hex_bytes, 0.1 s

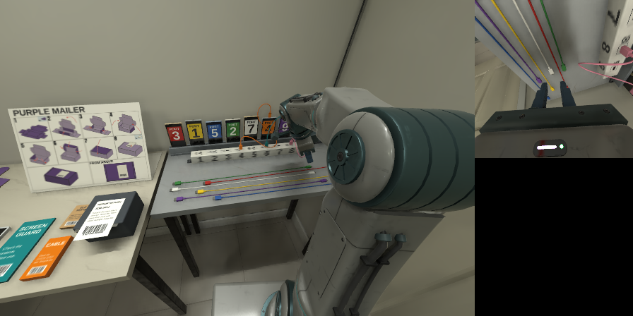R 277 373 488, 48 88 8, 8 -13 99, 25. Head -2 38. Camera 464, 0 61 79, 100 0 0

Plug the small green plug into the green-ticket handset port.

8288158757DC79973DC5E800800
